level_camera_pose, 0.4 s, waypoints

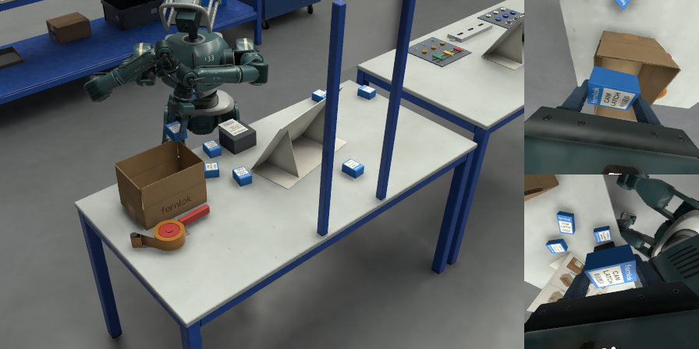R -310 1171 2081, 27 95 18, -55 0 83, 72. L -321 1202 1861, -25 95 -17, 56 0 -83, 71. Base. Camera 1468, 0 60 80, 100 1 0
R422793770527595518445500583072 L420800715475595483556500417071 B500500500

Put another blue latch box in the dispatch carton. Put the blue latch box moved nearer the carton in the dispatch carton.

R422793770527595518445500583060 L420800715475595483556500417059 B548438512
